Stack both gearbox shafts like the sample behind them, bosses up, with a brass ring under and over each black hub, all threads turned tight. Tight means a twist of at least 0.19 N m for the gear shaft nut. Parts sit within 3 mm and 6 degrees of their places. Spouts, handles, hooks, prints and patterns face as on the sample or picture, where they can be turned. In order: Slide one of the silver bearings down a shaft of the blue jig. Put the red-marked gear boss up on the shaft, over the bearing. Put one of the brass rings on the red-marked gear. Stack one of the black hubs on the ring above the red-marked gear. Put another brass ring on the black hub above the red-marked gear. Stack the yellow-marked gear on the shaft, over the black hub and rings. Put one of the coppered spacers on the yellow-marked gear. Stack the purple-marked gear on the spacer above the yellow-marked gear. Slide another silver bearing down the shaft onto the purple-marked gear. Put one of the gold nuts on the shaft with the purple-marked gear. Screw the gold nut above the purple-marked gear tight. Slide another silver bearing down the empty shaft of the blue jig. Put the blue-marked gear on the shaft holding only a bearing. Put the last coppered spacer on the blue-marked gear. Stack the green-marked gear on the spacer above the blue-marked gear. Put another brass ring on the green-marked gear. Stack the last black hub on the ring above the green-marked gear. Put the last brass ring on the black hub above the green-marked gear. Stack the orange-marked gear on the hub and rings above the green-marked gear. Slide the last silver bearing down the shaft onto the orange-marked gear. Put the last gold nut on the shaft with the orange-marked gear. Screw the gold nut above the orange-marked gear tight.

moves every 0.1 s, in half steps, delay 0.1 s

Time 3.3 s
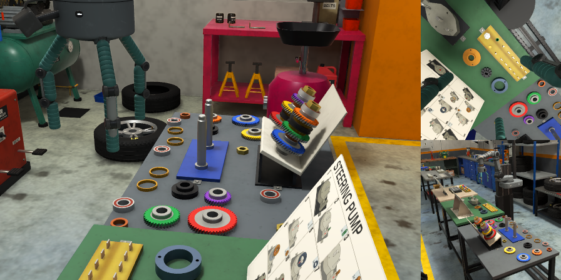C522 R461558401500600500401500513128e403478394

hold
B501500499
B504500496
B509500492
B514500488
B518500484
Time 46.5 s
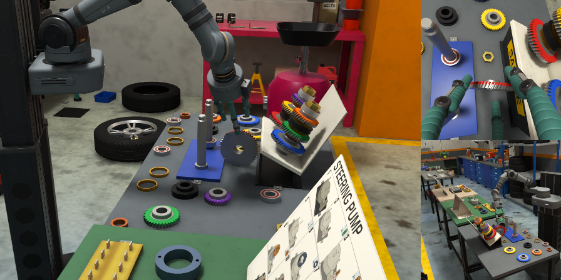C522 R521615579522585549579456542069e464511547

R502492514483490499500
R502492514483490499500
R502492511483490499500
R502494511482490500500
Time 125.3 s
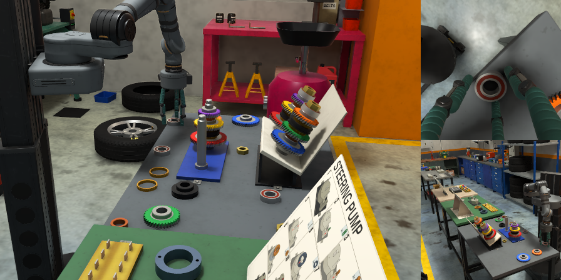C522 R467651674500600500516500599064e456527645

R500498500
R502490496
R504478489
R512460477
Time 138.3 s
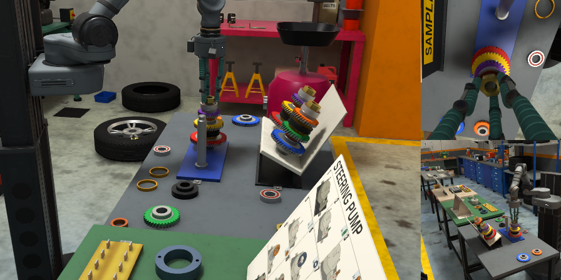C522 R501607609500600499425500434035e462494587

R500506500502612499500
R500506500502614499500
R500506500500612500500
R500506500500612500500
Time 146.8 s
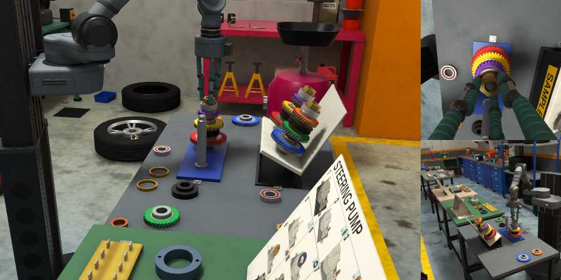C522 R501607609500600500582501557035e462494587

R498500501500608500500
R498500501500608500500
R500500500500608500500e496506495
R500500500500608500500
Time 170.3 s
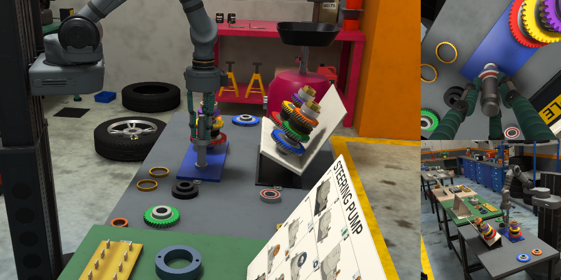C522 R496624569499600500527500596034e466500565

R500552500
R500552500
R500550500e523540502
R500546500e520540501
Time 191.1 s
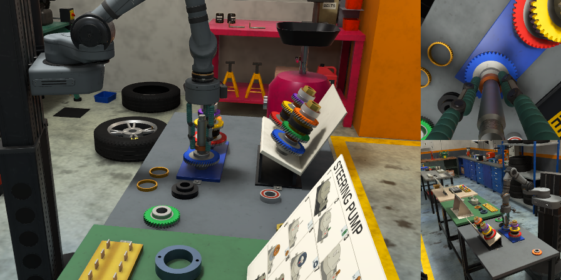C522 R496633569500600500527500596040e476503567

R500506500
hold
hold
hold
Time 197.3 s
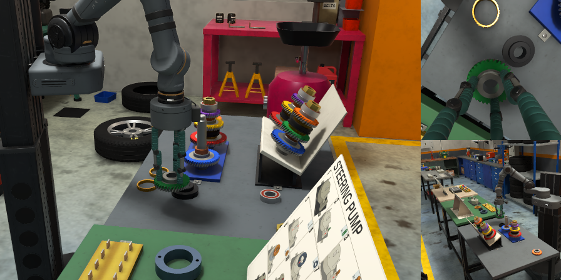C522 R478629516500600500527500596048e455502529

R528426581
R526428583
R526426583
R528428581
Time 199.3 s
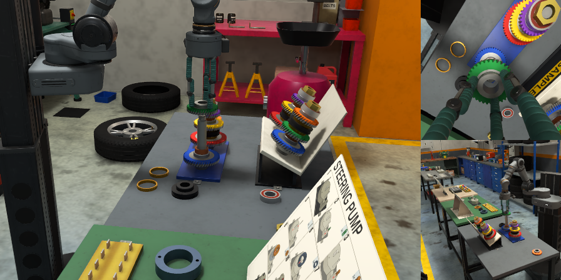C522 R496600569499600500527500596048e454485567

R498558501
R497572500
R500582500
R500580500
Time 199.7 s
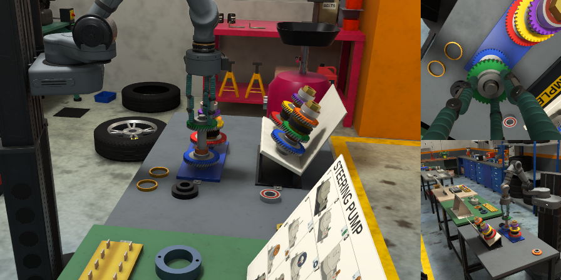C522 R496613569499600500527500596048e463491567

R500558500
R500540500499500498513
R500518500
hold
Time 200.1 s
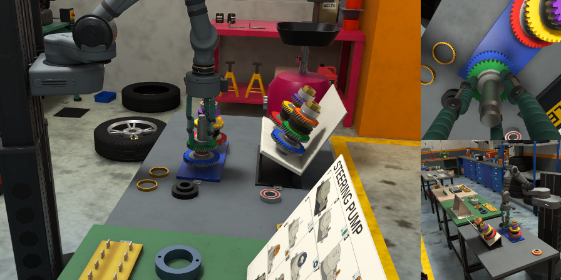C522 R496628569500600500527500596050e474500568

hold
hold
R497500500
hold
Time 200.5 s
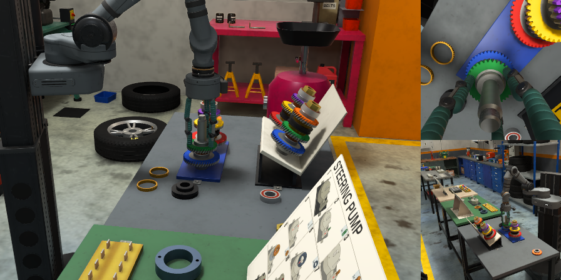C522 R496628569500600500527500596061e474500568

hold
hold
R497492500500500500511
R490484498
R471480494
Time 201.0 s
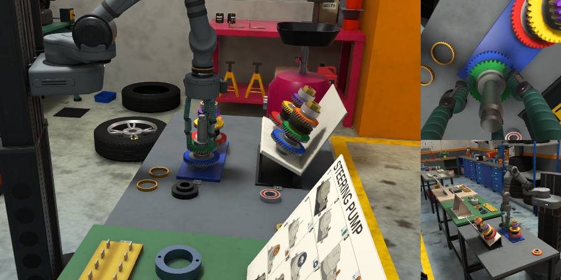C522 R495628569500600500527500596061e473499568

R450482491
R429496485e463486484
R416516482e465500480
R415538481501500502500
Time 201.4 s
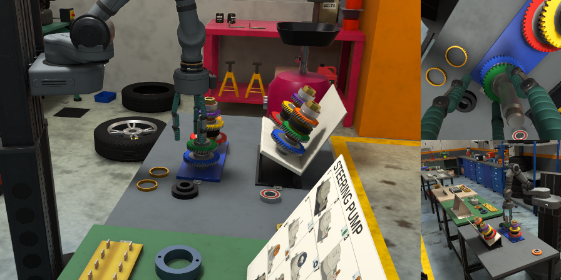C522 R486625567500600500527500596072e467495566

R420554484
R437560488
R451556489
R464542492
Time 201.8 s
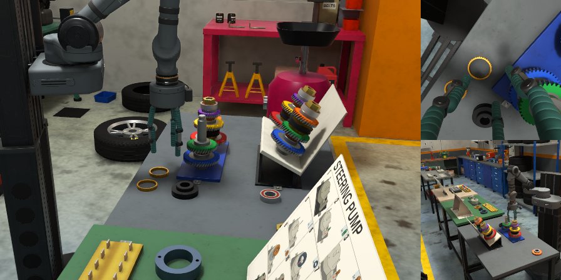C522 R468637563500600500527500596072e469505563

R475526495
R486514499
hold
R500502500
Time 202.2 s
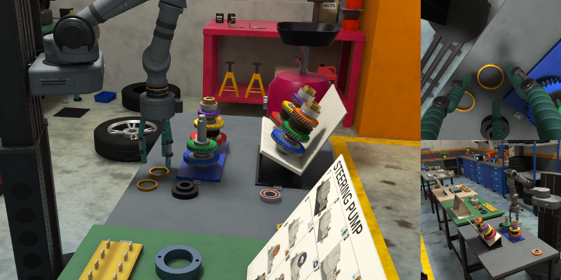C522 R463642562500600500527500596072e471509562

hold
hold
hold
hold
R500520500e501520502
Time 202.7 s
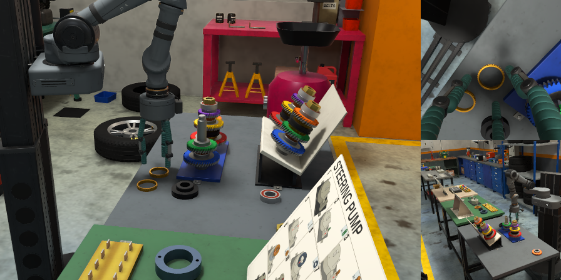C522 R463642562500600500527500596072e471510562

R500540500
R500544500e500544503
R500536500500500500480e493536501
R497520500e490518501
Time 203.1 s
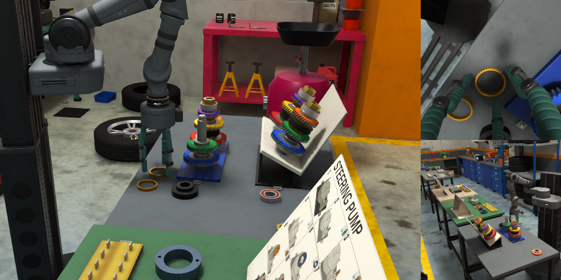C522 R464650562500600500527500596072e472516563

R500506500e493506498
Re492500499
hold
R500490500
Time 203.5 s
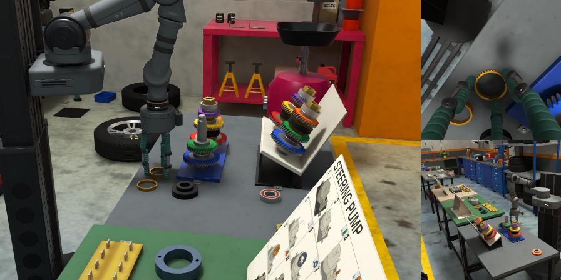C522 R463651562500600500527500596057e471519563

R503478500e480476499
R508456501500500500493e461454494
R513438502500500500504e453438498
R521422506
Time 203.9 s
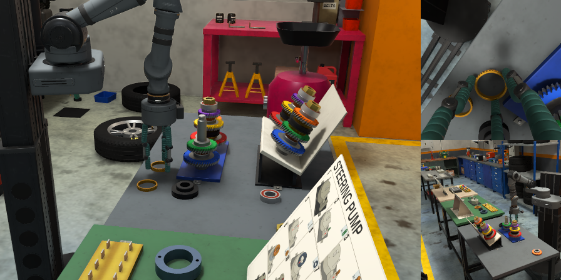C522 R465645562500600500527500596056e466513562

R529414506e441424496
R535412507e428432493
R535408507e435440495
R535406507e446444496
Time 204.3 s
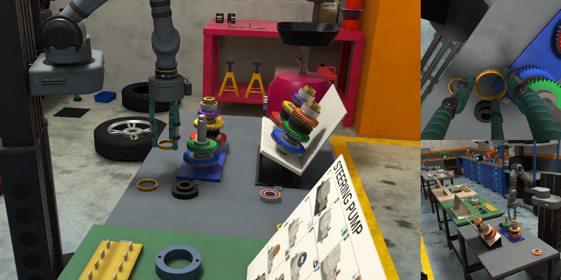C522 R471626564500600500527500596056e453498561

R536410508
R539414509
R541420507
R550432509
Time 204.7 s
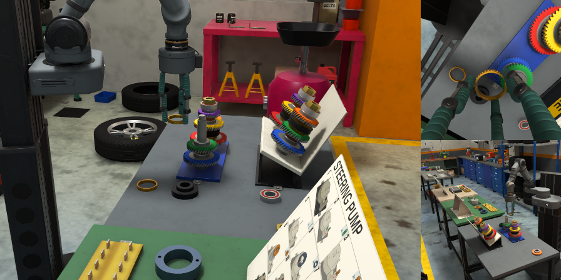C522 R478607565500600500527500596056e443487561

R561452513
R566476515
R561496513
R543506507
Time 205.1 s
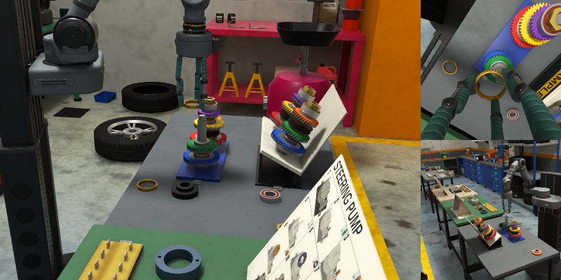C522 R491598568499600500527500596056e445486562

R524506503
R510504502
hold
hold
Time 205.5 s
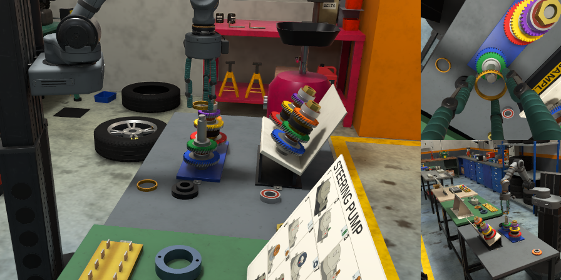C522 R495599569500600500527500596056e450488563

hold
R502514499
R500534497
R499554498
R500568500
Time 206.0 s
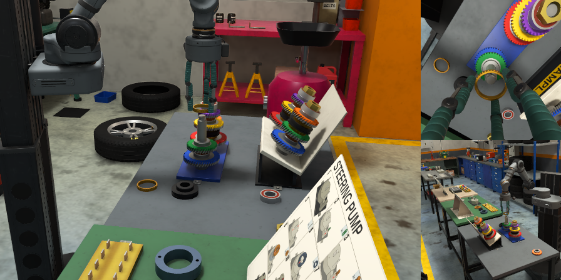C522 R496603569500600500527500596056e452490564

R500576500
R500578500e535546501
R498570501
R500556500
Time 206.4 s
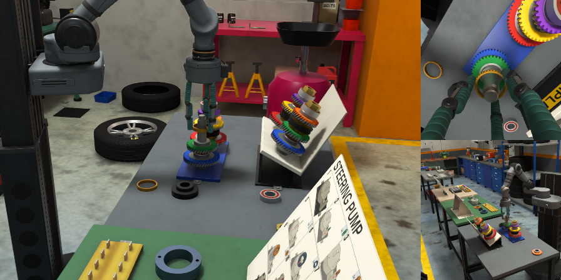C522 R495621569499600500527501596056e462500564

R500538500
R500522500500500500513
R500510500
hold
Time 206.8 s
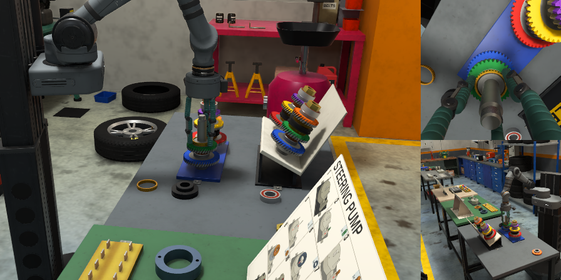C522 R495628569499600500527500596058e466504565

hold
hold
hold
hold
R500490500
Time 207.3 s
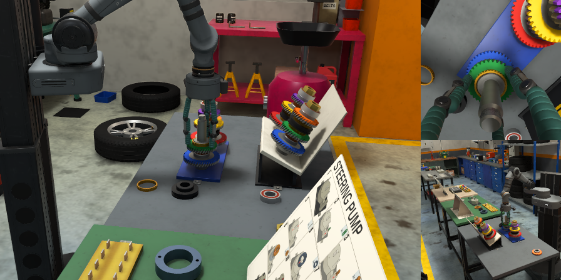C522 R496628569499600500527500596069e466504565

R500476500
R497450497
R496428493
R497410487
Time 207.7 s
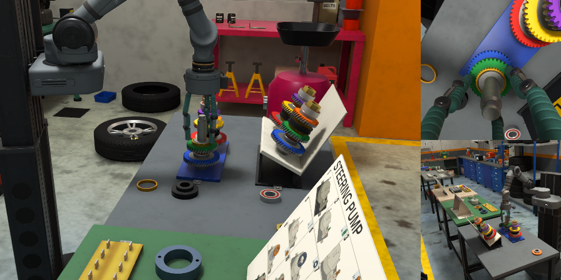C522 R495623569499600500527500596069e463500564

R493404480500500500500
R490414467
R485432452
R482466436
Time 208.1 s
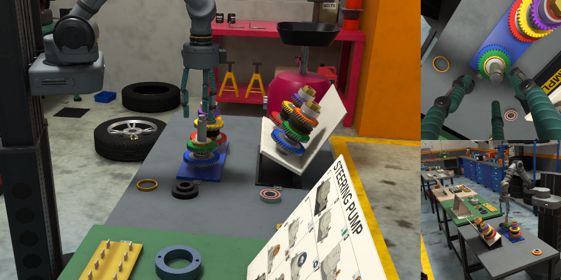C522 R494604564500600500527500596069e451490561

R480502428498500501494
R480540430
R482566439
R485584449
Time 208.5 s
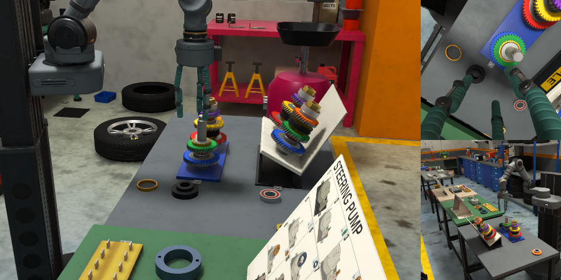C522 R490603550500600500527500596065e447489554

R488594455500500500500
R488598458e540558463
R488596458e531562463
R489586462
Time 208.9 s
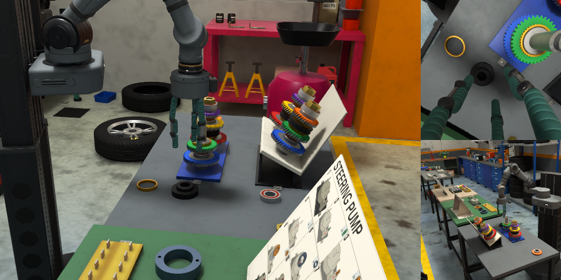C522 R487622540499600500527500596063e455499546

R490574469
R495552478
R495532485
R499514493
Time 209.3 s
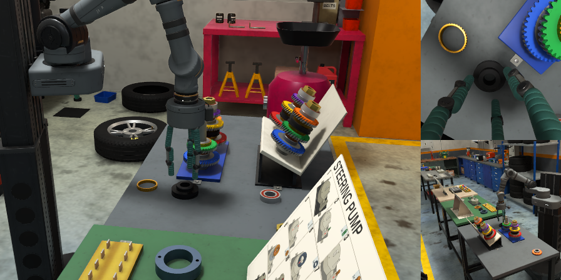C522 R485638534499600500527500596063e461511540

hold
R500500500
hold
R500502500
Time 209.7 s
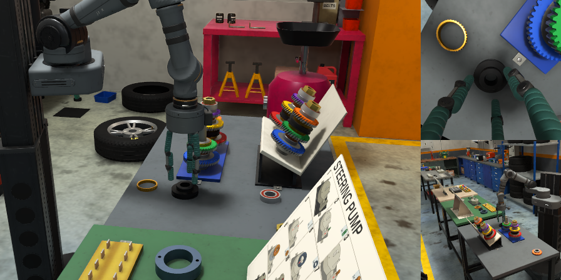C522 R485640533500600500527500596063e462512539

R500516500
R501532502
R501534502
R500528500500500500476
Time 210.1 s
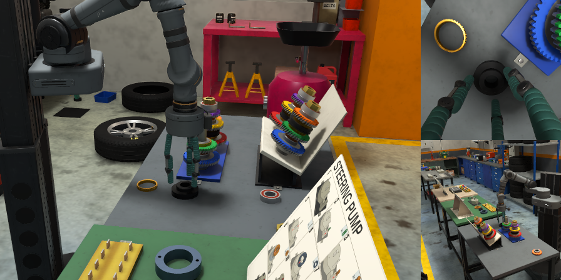C522 R485643533500600500527500596063e463515538

R499516498
hold
hold
R500500500
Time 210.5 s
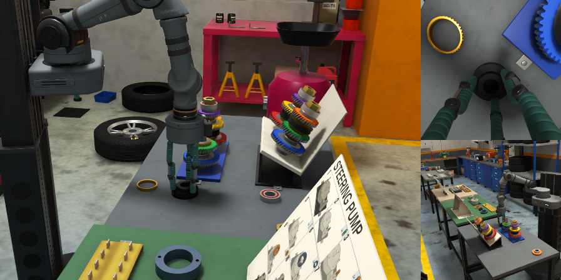C522 R485647533499600500527500596048e465518538

hold
R500498500
R500490503
R501476504
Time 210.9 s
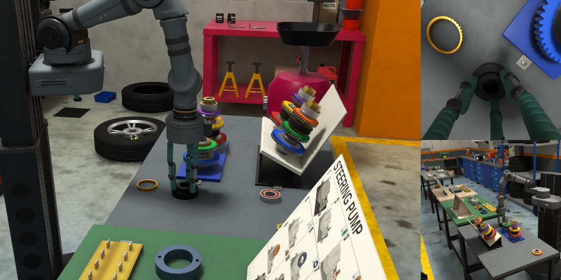C522 R485647533499600500527500596048e465518538

R502452509
R504432517
R508412528
R510404533
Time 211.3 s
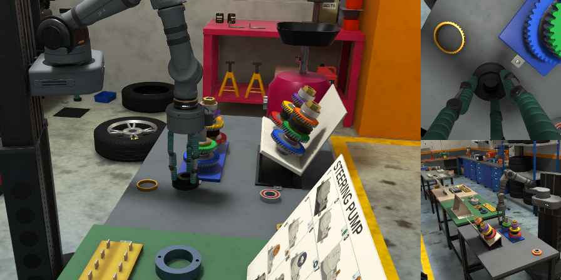C522 R485637536500600500527500596047e460507542

R511402538
R513406539
R512404542
R512406542
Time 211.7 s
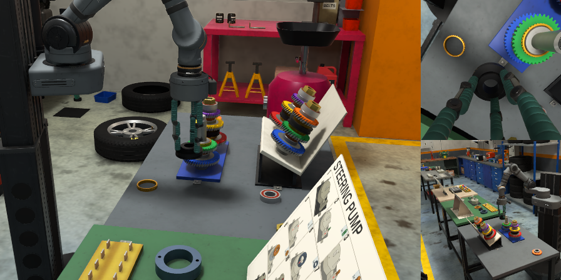C522 R488616544500600500527500596047e452494550

R512410542
R515418545
R518436558
R522454568
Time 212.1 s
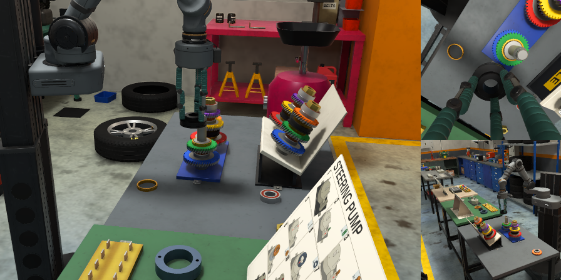C522 R491598553500600500527500596047e445486557

R523476570e508500530
R519496562
R511504543
R508504525
